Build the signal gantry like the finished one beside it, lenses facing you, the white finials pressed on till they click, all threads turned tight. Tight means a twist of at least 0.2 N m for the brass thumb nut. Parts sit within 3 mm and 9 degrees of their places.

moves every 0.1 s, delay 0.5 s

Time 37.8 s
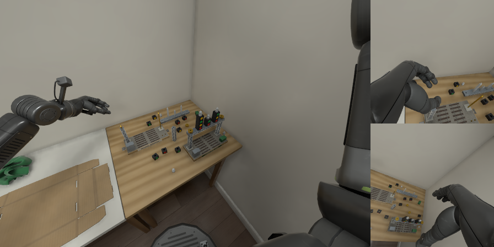C543 R510485340500600500476500597096t515488623i521606624m504606625r487607622l472604602e567496302 L412586364557571542559500419026t515474624i524433625m506433625r490460566l479461560e374576251 E486541

R502499499
hold
hold
hold
B501500506
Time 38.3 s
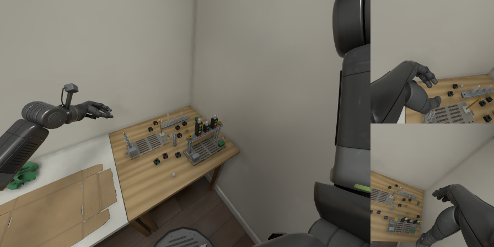C542 R509489343501600500476500597096t515488623i521606624m504606625r487607622l472604602e567497305 L411590366557571541558500419026t515474624i524433625m506433625r490460566l479461560e378583254 E486541

B502499516
B503499528
B504498539
B506498549
B507498559
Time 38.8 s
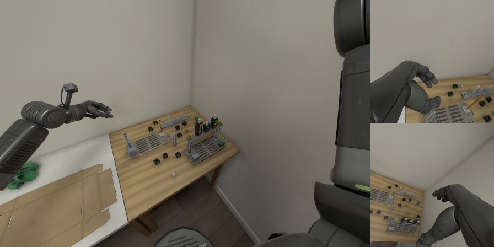C542 R510489343501600500476500597096t515488623i521606624m504606625r487607622l472604602e567497305 L411589366557571542559500419026t515474624i524433625m506433625r490460566l479461560e378583254 E486541

B508498567
L500499499 B509497573
B510497577
B510497582
B510498582
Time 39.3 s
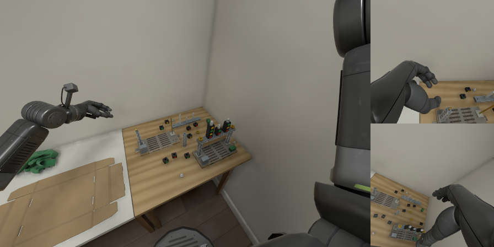C542 R510489343500600500476500597096t515488623i521606624m504606625r487607622l472604602e569497303 L411589366557571542559500419026t515474624i524433625m506433625r490460566l479461560e378583257 E486541

B510498581
R501498498500500500500 B510497580
R500499499 B509497576
B508497571
B507498564
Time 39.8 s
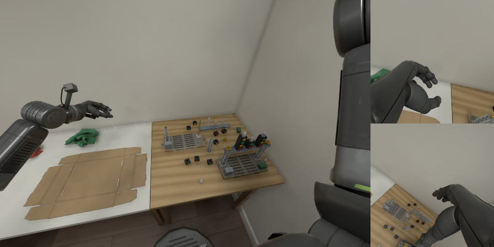C542 R510489343501600500476500597096t515488623i521606624m504606625r487607622l472604602e569497302 L411589366557571542559500419026t515474624i524433625m506433625r490460566l479461560e379583257 E486541

B507498556
B506498547
B504499536
B503499525
B502500512
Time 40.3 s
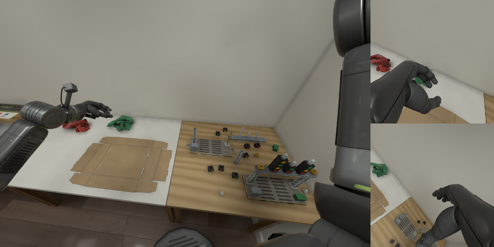C542 R509489343501600500476501597096t515488623i521606624m504606625r487607622l472604602e569497303 L411589366557571542559500419026t515474624i524433625m506433625r490460566l479461560e378583256 E486541

hold
hold
hold
hold
hold
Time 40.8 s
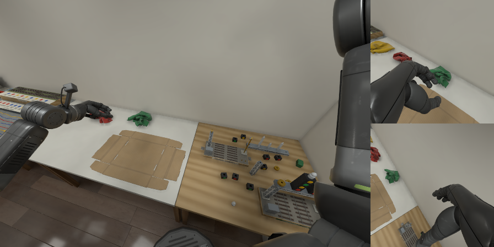C542 R509489343501600500476501597096t515488623i521606624m504606625r487607622l472604602e567497304 L411589366557571542559500419026t515474624i524433625m506433625r490460566l479461560e378583254 E486541

hold
Rr500498500
Ri501500500m501500500r500475500l501490505
Ri502500500m502500500r501445484l504460505
Ri502500500r502441459l507438483
Rr502462446l506448456
Rr501488462l503476456
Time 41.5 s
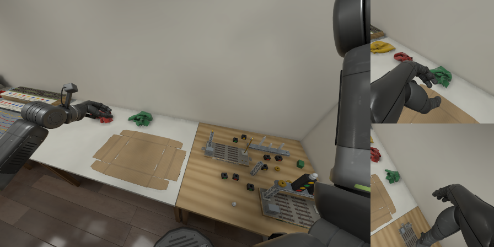C542 R509489343501600500476500597096t515488623i521606624m504606625r487607622l472604602e567497305 L411589366557571542559500419026t515474624i524433625m506433625r490460566l479461560e378583254 E486541

Rl500498474
Rl500501494
R504499499500501500500t500503501i501494501m500497500r501500499l500501496
R514499503500504500500t500509501i501488501m500491500e511497494
R527500507500508500500t500511501i500486501m500488500e521494489
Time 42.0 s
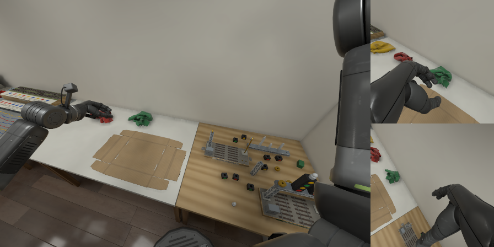C542 R509489343501600500476500597096t515488623i523606624m506606625r489541583l478541587e567497305 L411589366557571542559500419026t515474624i524433625m506433625r490460566l479461560e378583254 E486541

R540503511500511500500t500511500i500488500m500488500e530494484
R548507514500514500500t500512500i500489500m500488500e534496482
R553512517500516500500t500512500i500489500m500488500e536499481
R553517518501517501500t500514500i500490500m500488500e535505486
R552525518501518500500t500505500i500495500m500495500e534513492
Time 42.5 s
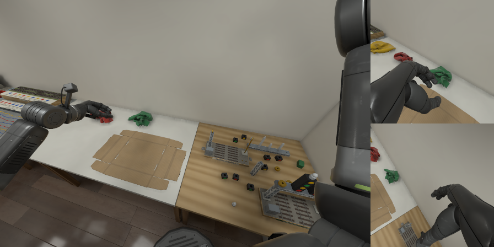C542 R511489344501600500478501598094t515491624i524599625m506603625r490540567l478539560e569497304 L411589366557571542559500419026t515474624i524433625m506433625r490460566l479461560e378583254 E486541

R548530517500518500500t500504500i500497500m500495500e531518498
R544535517500518500500t500503500e529521500
R541539516500517500500t500512499i499493499m500493499r500500498l501500499e527523501
R538542513500517499500t500501500i500500499m501498500r499500500l501500500e526524499
R536545512500518500500t500499500i500501500e524524499
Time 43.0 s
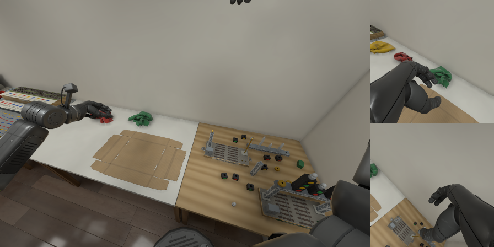C542 R534494352500600500503500600056t515511624i524580626m506583625r490540566l478539559e585496296 L411589366557571542559500419026t515474624i524433625m506433625r490460566l479461560e378583254 E486541

R534547511500518500500r500500501l500500501e522524499
R532548510500517500500m500501500e520524499
R530548508500517499500
R529549507500517499500
R529551506500518500500
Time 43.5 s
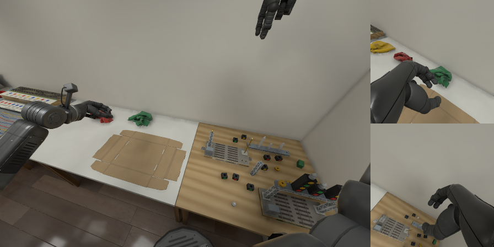C542 R556512361500600500533500594039t515520624i523574625m506575625r490540565l479539559e600507296 L411589366557571542559500419026t515474624i524433625m506433625r490460566l479461560e378583254 E486541

R528551505500517500500
R527550503500517500500e512520497
R527551501500518500500e511518496
R527552499501518500500e510520497
R528552498501518499500e510520496
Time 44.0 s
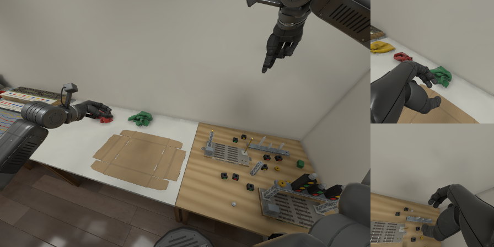C542 R573538366501600499561500580046t515516624i524577625m507577625r490540566l479539560e610519295 L411589366557571542559500419026t515474624i524433625m506433625r490460566l479461560e378583254 E486541

R528552496500517500500
R528551495500517500500
R528551493500518500500
R529550492500518500500
R529549490500517500500
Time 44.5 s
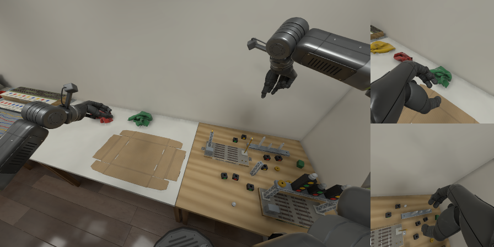C542 R587565368500600500582500557046t515516624i524577625m507577625r490540566l479539560e616530294 L411589366557571542559500419026t515474624i524433625m506433625r490460566l479461560e378583254 E486541

R530548490501517499500
R531547488501518499500
R533547487500518500500
R535544486500517500500
R538542485500517500500e503510497
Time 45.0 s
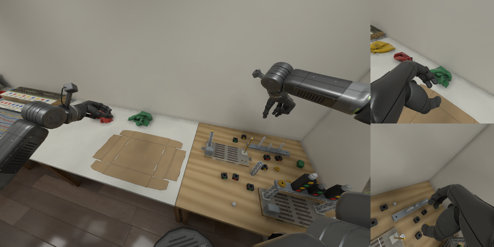C542 R601592366500600499596500529046t515516624i524577625m507577625r490540566l479539560e620540292 L411589366557571542559500419026t515474624i524433625m506433625r490460566l479461560e378583254 E486541

R540538484500517500500
R543535483500517500500
R547531481501518500500
R549526481501518500500
R550522481500517500500
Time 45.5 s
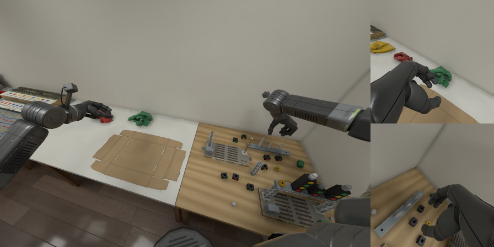C542 R618617361500600500600500498046t515516624i524577625m507577625r490540566l479539560e622548291 L411589366557571542559500419026t515474624i524433625m506433625r490460566l479461560e377583254 E486541

R550519483500516499500
R545517485500515499500
R536516488500513499500
R523517491500509500500
R511516495
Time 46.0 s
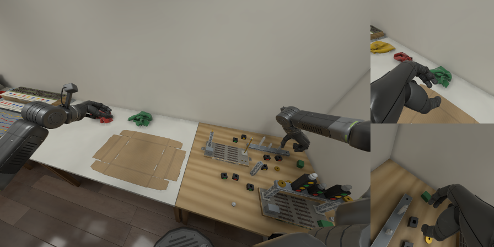C542 R641635352499600500594501467046t515516624i524577625m507577625r490540566l479539560e623553289 L411589366557571542559500419026t515474624i524433625m506433625r490460566l479461560e377583254 E486541

R503509498
R501502499500500499500
hold
hold
hold
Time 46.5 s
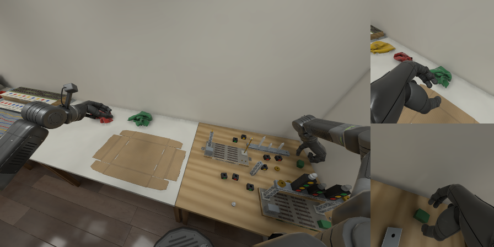C542 R662646346500600500584500445046t515516624i524577625m507577625r490540566l479539560e620559293 L411589366557571542559500419026t515474624i524433625m506433625r490460566l479461560e377583254 E486541

hold
R498498499
hold
R498498499
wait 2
R500499499t500501500
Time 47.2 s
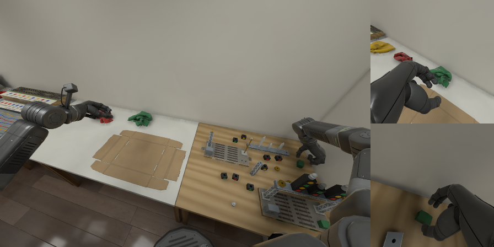C542 R663648345500600500583500445046t515516624i524577625m507577625r490540566l479539560e619561294 L411589366557571542559500419026t515474624i524433625m506433625r490460566l479461560e377583254 E486541

R501507497t500505500i500495500m500495500
R503515495501501500500
R503519495t500505500i500495500m500495500
R502518497t500504500i500495500m500495500
R499514499t500504500i500495500m500495500
R499509499t500504500i500495500m500495500
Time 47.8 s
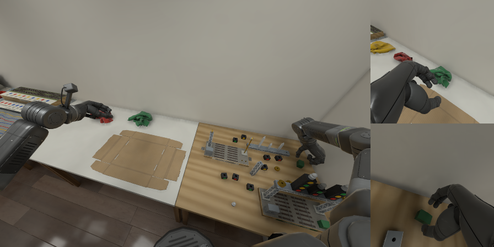C542 R663648345500600500583500445046t515516624i524577625m507577625r490540566l479539560e619561294 L411589366557571542559500419026t515474624i524433625m506433625r490460566l479461560e377583254 E486541

R499504499t500504500i500495500m500495500
Rt500504500i500495500m500495500
Rt500504500i500495500m500495500
R500498499t500505500i500495500m500495500
Rt499500500m500495500
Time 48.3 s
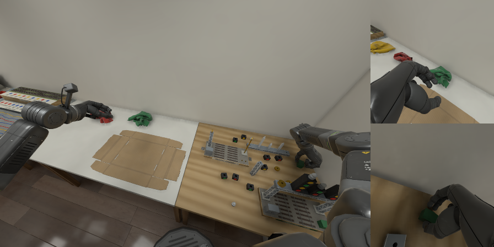C542 R664657344500600500583500444031t515523624i524569625m507569625r490540566l479539560e616566297 L411589366557571542559500419026t515474624i524433625m506433625r490460566l479461560e377583254 E486541

Rt500505499i500498499m500498499r500500499
Rt501513496i499495498m499496497r500500497l500500498
Rt502521493i499492497m499493496
Rt502521493i498491497m499492496r500500497l501500497
R499492499i498490497m500490496r500500497
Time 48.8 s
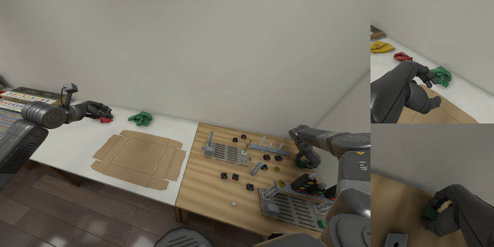C542 R664659344500600500583500444020t515528625i524562626m507562626r490540566l479539560e616567297 L411589366557571542559500419026t515474624i524433625m506433625r490460566l479461560e377583254 E486541

R499482499r500500497l501501497
R494471501i499489496r500500497
R483465505r500500497l500500498
R473462510l500500498e507477494
R465461513i498490497r500501497l500500498
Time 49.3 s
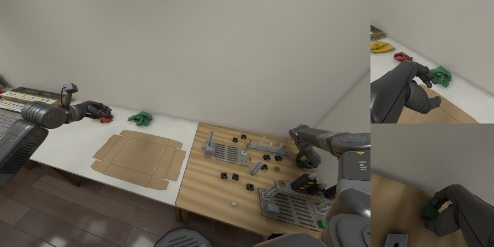C542 R664659344500600500583500444017t515530624i524561625m506562625r490540563l479539557e616567297 L411589366557571542559500419026t515474624i524433625m506433625r490460566l479461560e377583254 E486541

R461461514
R459463515l500501498
R459464515
R458465516r499501499
R458464515
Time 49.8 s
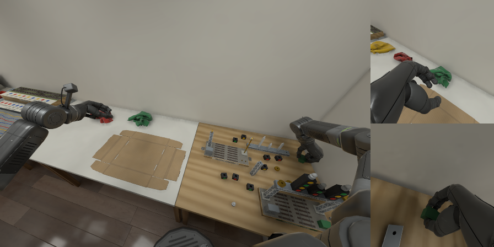C542 R658645346500600501583500444017t515529624i524561625m507561625r491540559l479540554e620559293 L411589366557571542559500419026t515474624i524433625m506433625r490460566l479461560e377583254 E486541

R458463515
R460461514r500502499l500501500
R463459513e487484514 Le500500500
R465457512
R467455511
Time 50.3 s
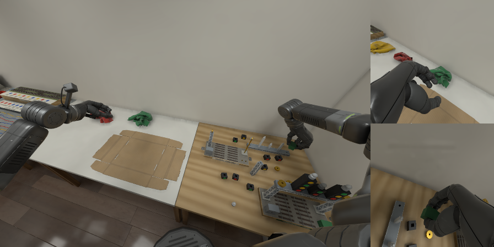C542 R638627354500600501583500444017t515530624i524561626m507561625r490541557l478541551e620552294 L411589366557571542559500419026t515474624i524433625m506433625r490460566l479461560e377583254 E486541

R470457510
R473461509e483480514
R480470507e485477509
R490484503
hold
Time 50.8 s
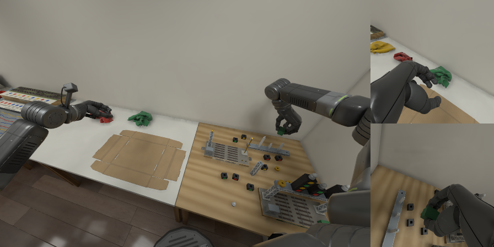C542 R619607362500600501583500444017t515530624i524561626m507561625r490543556l478542551e614545300 L411589366557571542559500419026t515474624i524433625m506433625r490460566l479461560e377583254 E486541

hold
hold
hold
hold
R499496499 L499496499
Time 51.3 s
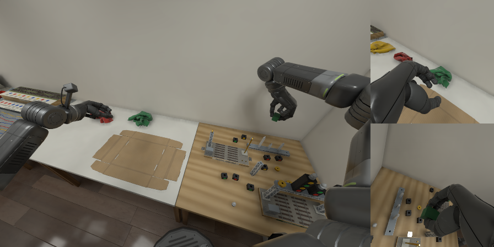C542 R607591366500600500583500444017t515530624i524561626m507561625r490543556l478542551e608536305 L411589366557571542559500419026t515474624i524433625m506433625r490460566l479461560e378583254 E486541

R499489499e499492500 L500489498e508502503
R500480499e499482500 L500480498e513500504
R500473499e498476499 L500474499e515494505
R500473498e498477500 L499474499e514491505
R499475499e498478500 L499476499e513491505
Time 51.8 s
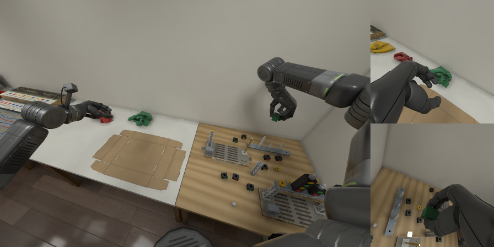C542 R607591366500600500583500444017t515530624i524561626m507561625r490543556l478542551e608536305 L411589366557571542559500419026t515474624i524433625m506433625r490460566l479461560e378583254 E486541

R499481499e498480501 L499482499e512493504
R499489499e499487501 L500490499e512499503
Le509503502
L500500499
hold
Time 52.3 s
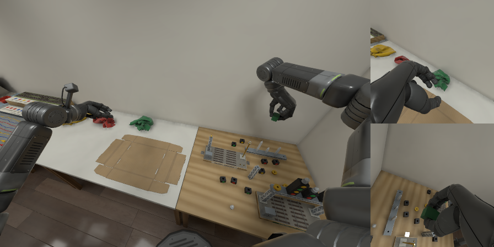C541 R607590368500600500583500444017t515530624i524561626m507561625r490543556l478542551e607538307 L411588368557571542558500419026t515474624i524433625m506433625r490460566l479461560e382591258 E486541

hold
hold
B499501498
B493504491
B482510478
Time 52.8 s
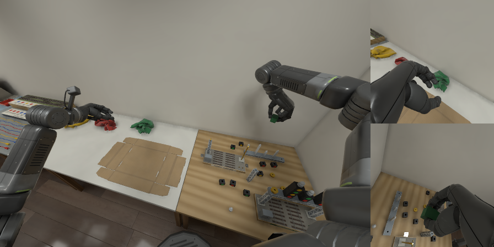C541 R607592368500600500583500444017t515530624i524561626m507561625r490543556l478542551e606538307 L410590368557571542559500419026t515474624i524433625m506433625r490460566l479461560e387595259 E486541

B470516463
B460522451
B452528440
B446532432
B444534429
